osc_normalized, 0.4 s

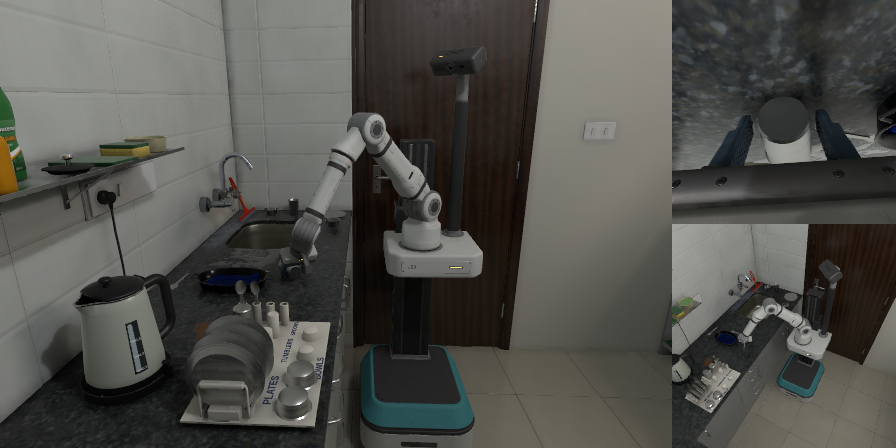R 288 -455 863, -52 -30 -80, 50 -87 0, 63. Base. Camera 1587 -224 1419, -96 -6 -29, -6 100 -2

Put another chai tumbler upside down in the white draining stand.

[0.025, 0.008, 0.011, -0.259, 0.443, 0.003, -0.14, 0.000, 0.000, 0.000]
